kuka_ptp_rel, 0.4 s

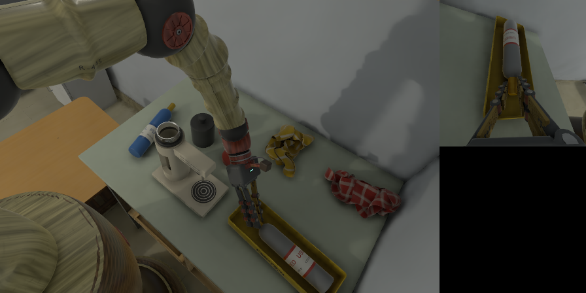R joints 2 41 45 75 -54 55 -55, 507 -204 41, -29 -65 -70, -92 -1 39, 21. Torso joints 297. Camera 219 -325 801, 42 40 -81, 71 -71 2

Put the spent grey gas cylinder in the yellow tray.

PTP_REL {A1 0.15, A2 0.06, A3 0.11, A4 0.00, A5 -0.03, A6 -0.59, A7 -0.03}
GRIP(45.8)
